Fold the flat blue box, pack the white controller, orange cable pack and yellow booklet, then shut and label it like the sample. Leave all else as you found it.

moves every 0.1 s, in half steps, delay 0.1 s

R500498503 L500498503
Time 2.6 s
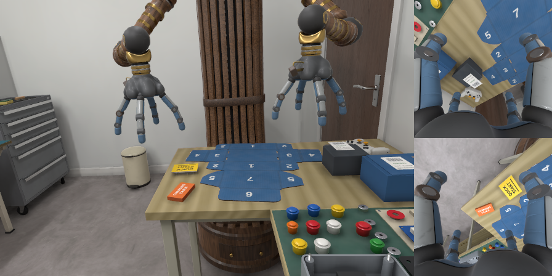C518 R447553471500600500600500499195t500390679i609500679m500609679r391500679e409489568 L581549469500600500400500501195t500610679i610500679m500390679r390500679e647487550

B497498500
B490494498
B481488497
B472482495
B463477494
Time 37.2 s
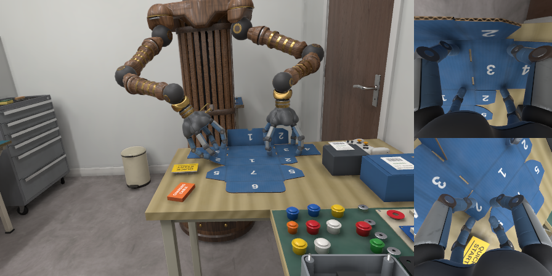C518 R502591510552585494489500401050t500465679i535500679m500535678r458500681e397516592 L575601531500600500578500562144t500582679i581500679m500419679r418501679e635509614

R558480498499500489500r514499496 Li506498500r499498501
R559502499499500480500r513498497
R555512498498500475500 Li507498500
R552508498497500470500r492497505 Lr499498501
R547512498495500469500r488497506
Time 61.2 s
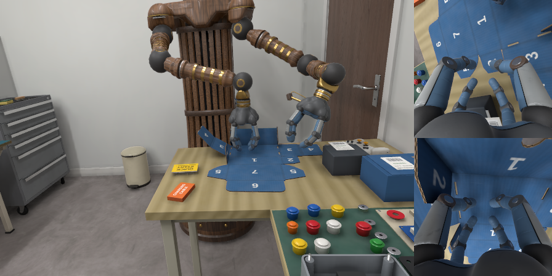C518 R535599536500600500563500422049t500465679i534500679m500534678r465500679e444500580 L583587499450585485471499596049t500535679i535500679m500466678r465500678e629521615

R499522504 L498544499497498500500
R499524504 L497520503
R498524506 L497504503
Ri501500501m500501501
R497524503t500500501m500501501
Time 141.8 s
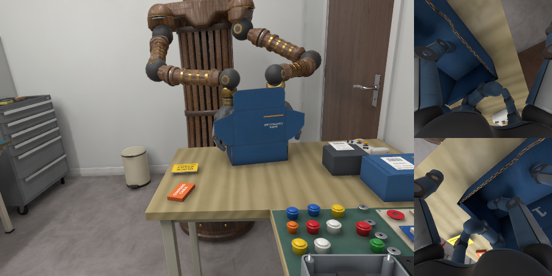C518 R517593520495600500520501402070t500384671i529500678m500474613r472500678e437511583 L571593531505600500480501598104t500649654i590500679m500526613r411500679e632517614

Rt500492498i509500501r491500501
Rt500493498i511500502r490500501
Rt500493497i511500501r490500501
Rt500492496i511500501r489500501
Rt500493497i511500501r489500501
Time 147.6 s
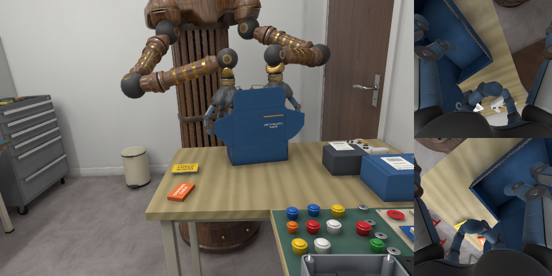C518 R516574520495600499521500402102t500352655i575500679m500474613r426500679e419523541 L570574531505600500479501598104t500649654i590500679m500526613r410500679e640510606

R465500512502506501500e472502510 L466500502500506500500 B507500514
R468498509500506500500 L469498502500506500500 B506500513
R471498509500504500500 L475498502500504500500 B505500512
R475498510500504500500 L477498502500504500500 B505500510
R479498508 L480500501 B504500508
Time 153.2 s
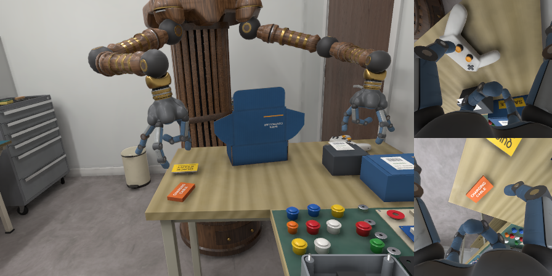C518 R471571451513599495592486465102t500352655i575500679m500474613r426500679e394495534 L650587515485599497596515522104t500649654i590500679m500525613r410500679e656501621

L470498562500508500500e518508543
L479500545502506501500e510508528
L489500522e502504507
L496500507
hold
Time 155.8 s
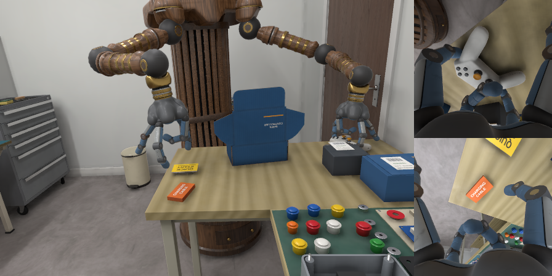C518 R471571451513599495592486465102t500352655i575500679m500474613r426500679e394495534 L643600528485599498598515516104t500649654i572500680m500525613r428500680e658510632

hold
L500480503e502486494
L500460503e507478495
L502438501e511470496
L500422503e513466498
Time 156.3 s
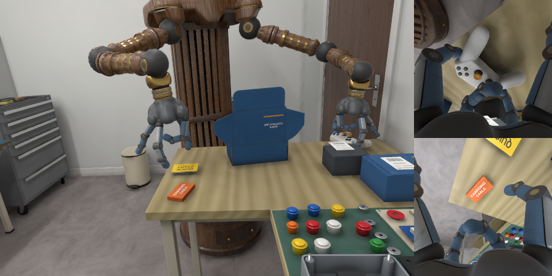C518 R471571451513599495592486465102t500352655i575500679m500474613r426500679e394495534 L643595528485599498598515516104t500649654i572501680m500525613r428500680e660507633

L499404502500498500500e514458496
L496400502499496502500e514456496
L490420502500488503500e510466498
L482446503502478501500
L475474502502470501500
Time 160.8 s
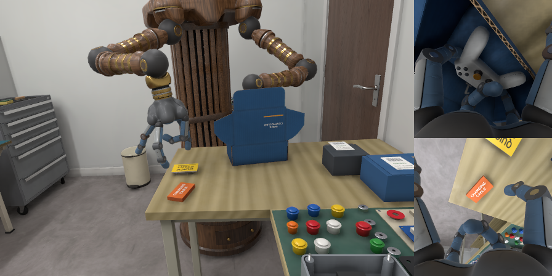C518 R471571451513599495592486465102t500352655i575500679m500474613r426500679e394495534 L545599515501598481492519598104t500649654i572501680m500525613r428500680e621526598

hold
Li509500500r491500500
Li515500499r485500499
Li517500499r483500499
Li508500499r492500499
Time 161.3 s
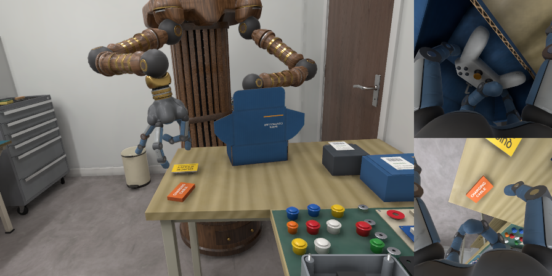C518 R471571451513599495592486465102t500352655i575500679m500474613r426500679e394495534 L544599515501598481492519598104t500649654i582501680m500525613r418500680e621526598

Li498499499r501500499
Li494499499r506500499
Li492498499r507500499
Li497499500r504500500
Li501500500r499500500
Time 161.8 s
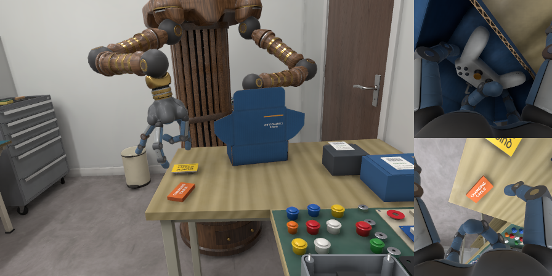C518 R471571451513599495592486465102t500352655i575500679m500474613r426500679e394495534 L544599515501598481492519598104t500649654i579499679m500525613r421500679e621526598

Li503501500
Lr497500500
Li502500500
hold
R500500503 L500494503t500470521i497500500m500486535r503500500
R500510503 L502474504t500452525i491500500m500448566r509500500
R500526503 L500450506t500455518i488500500r512500500
R502548504500498500500e515522498 L501428508t500470505i488500500r512500500e509468484
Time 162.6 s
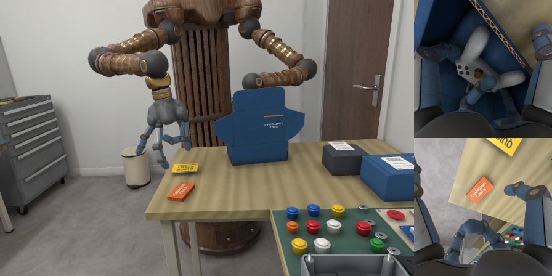C518 R471572451513599495592486464102t500352655i575500679m500474613r426500679e394495534 L544597515501598481492519598090t500620674i578500679m500511650r421500679e622525598

R502562504e518528497 L501416514t500481501i488500500r512500500e513462482
R500554503e517528499 L505414531501502498500t500483500i488500500r512500500e518466492
R500540503 L512420545503506500500t500483500i488500500r512500500e526472501
R500518503 L533438542504516498500t500484500i488500500r512500500
L556462536508526497500t500487500i488500500r512500500
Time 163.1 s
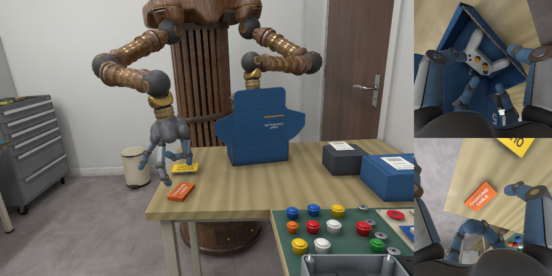C518 R471586451513599495593486465102t500352655i575500679m500474613r426500679e396502535 L545576521501598481494519598086t500579679i559500679m500474679r440500679e628517597

L570476529511532496500t500488500i488500500r512500500
L575480526513534498500t500488500i488500500r512500500e550468531
L575480526513536498500t500488500i488500500r513500500e550464531
L575478526511536496500t500488500i488500500r513500500e546466530
L575478526511536496500t500487500i487500500r513500500e543468530
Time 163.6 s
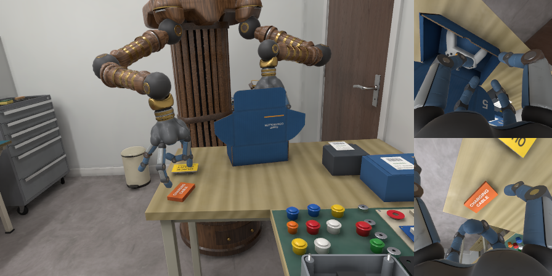C518 R471587451513599495593486465102t500352655i575500679m500474613r426500679e396502535 L563568529499599490524510596065t500558679i541500679m500474679r459500679e642509606

L575476526510536498500t500487500i493500500r506500500e539466529
L571478522508536497500t500487500i494500500r506500500
L562480517507536498500t500487500i496500500
L545482510504536498500t500487500
L529484504498536499500t500497499i494500498m500503498r506500498
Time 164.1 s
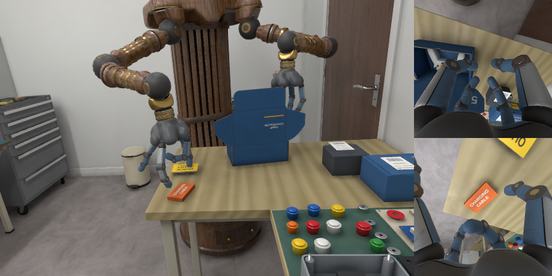C518 R471587451513599495593486465102t500352655i575500679m500474613r426500679e396502535 L583562536499600498557502582044t500537679i529500679m500474679r471500680e653501615

L517486499494536500500t500492495i485500492m500514493r516500492
L512486495496536502500t500498500i499500500m501500500r501500500e510482506
L512488495496536502500t500493499i495500498m500505498r505500498e509482505
L510488495493536502500t500490496i489500494m500511494r510500494e509488508
L510486495493536502500t500501501i506500502m500494502r494500502
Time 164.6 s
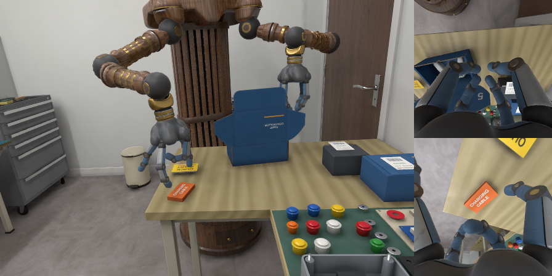C518 R471587451513599495593486465102t500352655i575500679m500474613r426500679e396502535 L588559534497600495582505557028t500527678i521500677m500479676r480500677e656496618

L511486494493536502500t500504503
L511486494493536502500
L511486496495536503500i505500502m500495502
L510488495495538503500
L511488494493538502500
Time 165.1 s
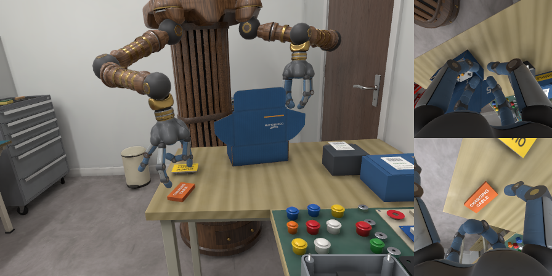C518 R471587451513599495593486465102t500352655i575500679m500474613r426500679e396502535 L590555532493599491596509525033t500527679i526500678m500474678r474500678e659493621

L511486494493536502500e508492509
L510486495492536503500e508490509
L511488496493536502500
L512488495495536503500
L511486494495536503500
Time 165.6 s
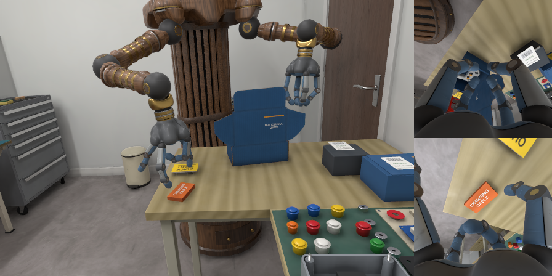C518 R471587451513599495593486465102t500352655i575500679m500474613r426500679e396502535 L593552530487598488599511488034t500527679i526500679m500474678r474500679e661491624

L511486494493536502500
L510486495493536502500
L511488494493536502500e500494497
L511488494493536502500e500494497
L511488494493536502500e500496497
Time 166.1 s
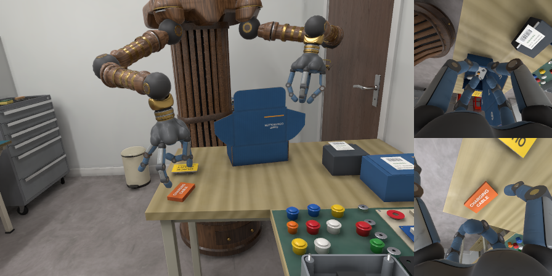C518 R471587451513599495593486465102t500352655i575500679m500474613r426500679e396502535 L595549527481597489588512454034t500527679i527500679m500474678r474500679e662490625

L508488497495530503500
L507490498496520502500
L504494501497510500500
hold
L500500503500500500500
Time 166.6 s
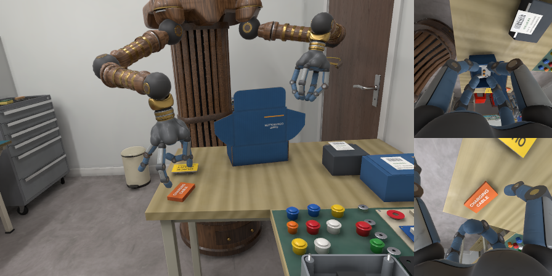C518 R471587451513599495593486465102t500352655i575500679m500474613r426500679e396502535 L597546526477597489574511434034t500527679i527500679m500474678r474500679e662489626

hold
hold
hold
R502514501t500497498
R502530501
R502532501t500499499
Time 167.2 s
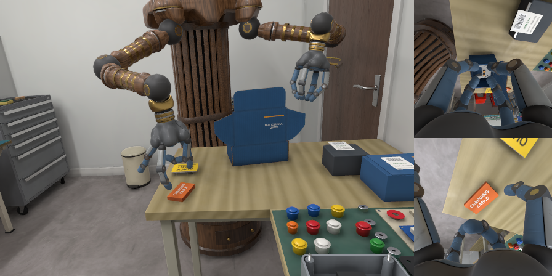C518 R471589451513599495593486465104t500350653i575500679m500474613r426500679e396503535 L597547526477597490574511434034t500527679i527500679m500474678r474500679e662489625

R500528500
R500528503t500501501
R500526503t500500499
R500524503t500500499e514504493
R500522503t500500499e514506493
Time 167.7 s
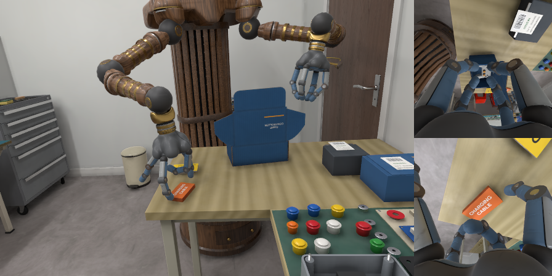C518 R471598451513599495593486465104t500351654i575500679m500474613r426500679e399508536 L597547526477597490574511434034t500527679i527500679m500474678r474500679e662489625

R500512503t500498498
Rt500497498
hold
Rt500498498
Rt500499499i492500500r508500500
Ri497500502r503500502
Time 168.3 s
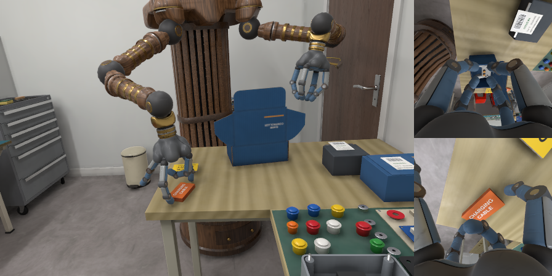C518 R471601451513599495593486465104t500351654i575500679m500474613r426500679e399509536 L597547526477597490574511434034t500527679i527500679m500474678r474500679e662489625

Ri497500502r503500502
Ri497500501r503500501
Ri496500501r503500501
Ri496500501r504500501
Ri496500501r504500501
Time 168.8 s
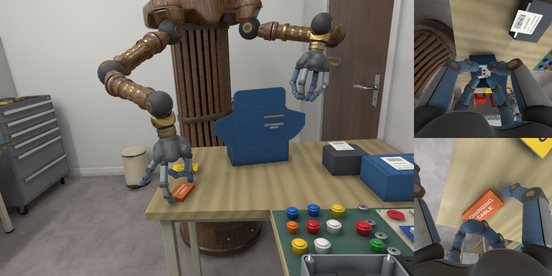C518 R471601451513599495593486465104t500350653i569500681m500474613r431500681e399509536 L597547526477597490574511434034t500527679i527500679m500474678r474500679e662489625

Ri495500501r504500501
Ri495500501r505500501
Ri495500500r505500500
Ri494500500r506500500
Ri494500500r506500500
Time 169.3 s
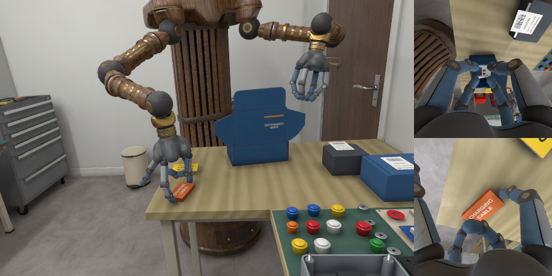C518 R471601451513599495593486465104t500350653i562500682m500474613r438500682e399509536 L597547526477597490574511434034t500527679i527500679m500474678r474500679e662489625

Ri494500500r505500500
R500494503i494500500r505500500
R502480501r506500500
R502464501
R500444503
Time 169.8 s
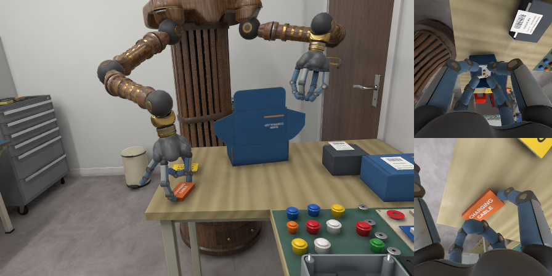C518 R471599451513599495593486465104t500350653i557500683m500474613r441500683e399508536 L597547526477597490574511434034t500527679i527500679m500474678r474500679e662489625

R500428503i494500499
R502412504e492456488
R502404510500502500500e489450488
R508414531500510500500e483464498
R517436557500518500500e475482510
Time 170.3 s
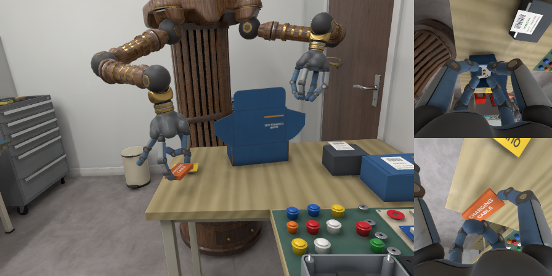C518 R471579451513599494592486465104t500350653i557500683m500474613r442500683e394498535 L597547526477597490574511434034t500527679i527500679m500474678r474500679e662489625

R524464582500526500500e470500522
R528486596501532498500e472512526
R531496601500532497500
R530498603500532497500
R530498603501534498500
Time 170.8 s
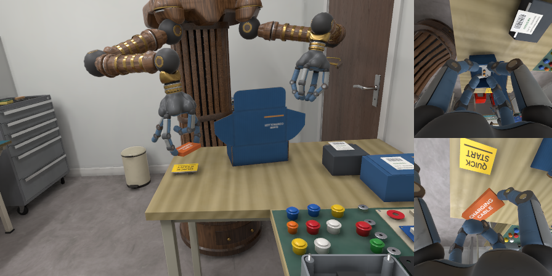C518 R477570473512599490581485443104t500350653i557500683m500474613r442500683e385498542 L597547526477597490574511434034t500527679i527500679m500474678r474500679e662489625

R532500603501534498500
R532500603500532500500e498526514
R535498600500532500500e508526507
R550498589501532498500e526532491
R570502575500530497500e551538475
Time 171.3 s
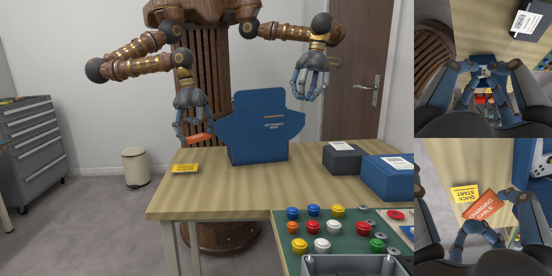C518 R485569500509599485558483420104t500350653i557500683m500474613r442500683e382506548 L597547526477597490574511434034t500527679i527500679m500474678r474500679e662489625

R586504551498528499500e575536457 L502498501
R597504532500524500500e593532446
R602502523498522499500e603530446
R603502521497522500500e606526452
R602504523498522499500e609524457
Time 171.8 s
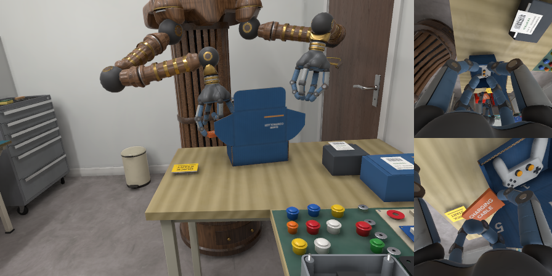C518 R509570513506598482535481408104t500350653i557500683m500474613r442500683e402516538 L597547526477597490574511434034t500527679i527500679m500474678r474500679e662489625

R601502522497522497500e608522464
R599504523496522499500e606498460
R595502519496520499500e602478459
R579500516497516497500e585486473
R558500513497512497500e562500487
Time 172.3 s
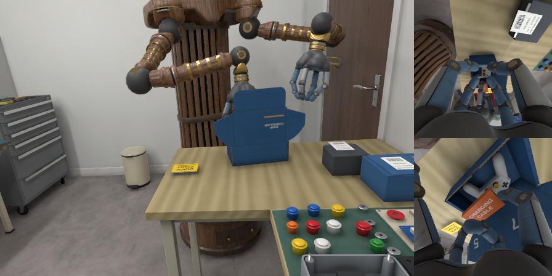C518 R536572518502598479514479403104t500350653i557500683m500474613r442500683e432517527 L597546526477597490574511434034t500527679i527500679m500474678r474500679e662489625

R527500508497506497500
R505500504500502497500
hold
hold
hold
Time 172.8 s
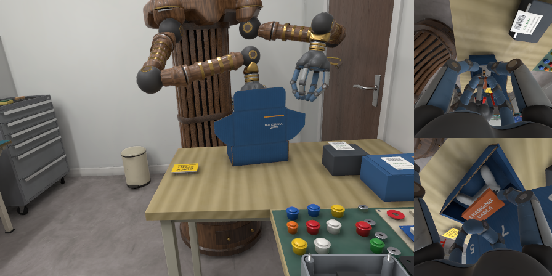C518 R544572520502598478508478403104t500350653i557500683m500474613r442500683e440517525 L597546526477597489574511434034t500527679i527500679m500474678r474500679e662489625

R499498502
R497498500
hold
hold
hold
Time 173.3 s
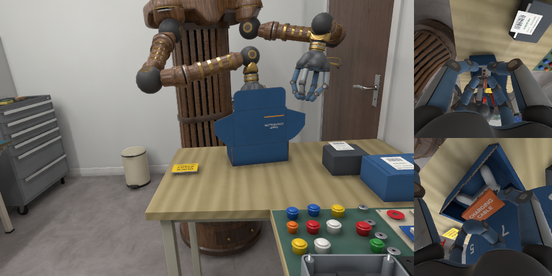C518 R544572520502598478508478403104t500350653i557500683m500474613r442500683e440517526 L597547526477597490574511434034t500527679i527500679m500474678r474500679e662489625

R499514492
R502530483
R501542480
R500548482e500512506
R498542487
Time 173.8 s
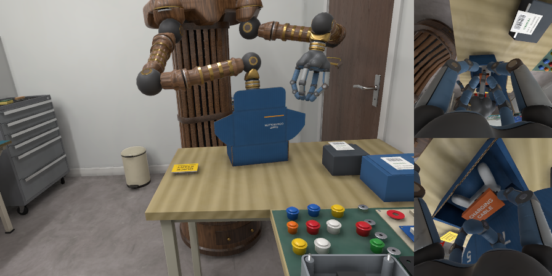C518 R545580516502598478508478403104t500350653i557500683m500474613r442500683e440519527 L597547526477597490574511434034t500527679i527500679m500474678r474500679e662489625

R498532493
R498524499
R499518502
R499510502
hold
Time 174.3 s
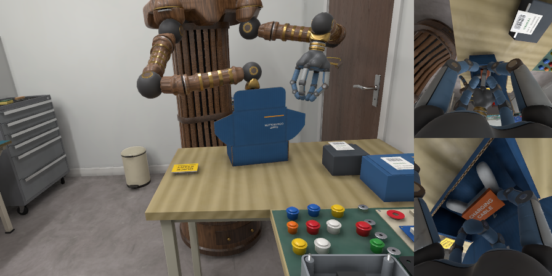C518 R545588515502598478508478403104t500350653i557500683m500474613r442500683e439523528 L597547526477597489574511434034t500527679i527500679m500474678r474500679e662489625

hold
Ri507500500r493500500
Ri508500501r492500501
Ri508500501r492500501
Ri503500499r497500499
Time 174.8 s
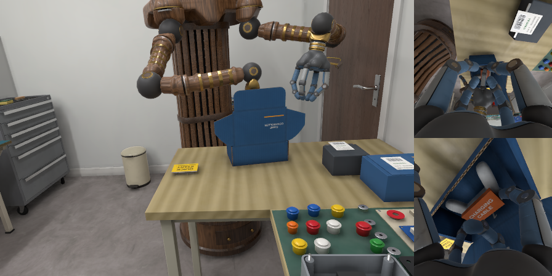C518 R545588515502598478508478403104t500350653i563500683m500474613r436500684e439523529 L597547526477597490574511434034t500527679i527500679m500474678r474500679e662489625

Ri503500499r497500499
Ri503500499r497500499
Ri503500499r497500499
Ri503500499r497500499
Ri503500499r497500499
Ri503500499r497500499
